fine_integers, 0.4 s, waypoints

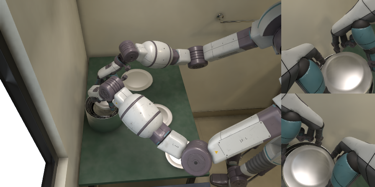R 846 -83 163, -2 15 -99, 99 10 0, 75, tips 20 -8 153, 20 118 155, 9 56 79. L 856 17 164, -6 -15 -99, -92 39 0, 73, tips 20 4 153, 19 -123 154, 9 -56 78. Base. Camera 574 851 1141, 7 -69 -72, -99 -11 0
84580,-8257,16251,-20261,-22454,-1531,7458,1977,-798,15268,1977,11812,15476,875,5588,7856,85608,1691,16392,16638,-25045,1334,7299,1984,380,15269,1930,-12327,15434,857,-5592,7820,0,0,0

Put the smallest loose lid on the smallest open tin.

87093,-6708,16003,-18793,-23594,-1624,5967,2462,400,15500,2176,10871,15622,877,5506,7908,86774,2761,16179,18281,-23939,1564,5783,2428,-715,15423,2102,-11503,15650,861,-5501,7906,-3,-1,-1
